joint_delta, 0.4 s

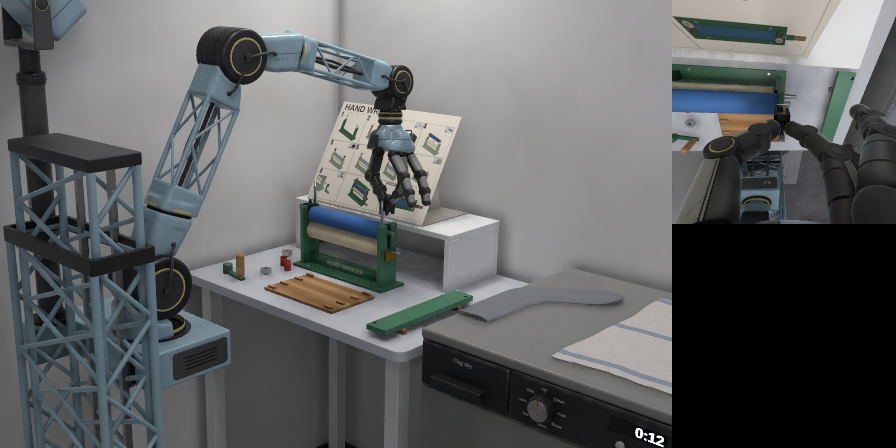R joints 7 20 0 86 -5 79 85, 699 -98 240, -10 -8 -99, 0 -100 8, 4, tips 0 -17 175, 30 94 176, 0 11 178, -30 98 175. Torso joints 288. Camera -938 -1503 754, 69 67 -26, 70 -72 0

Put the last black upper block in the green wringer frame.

R496509498525497468505496t500508497i500500500m500484492r500498501
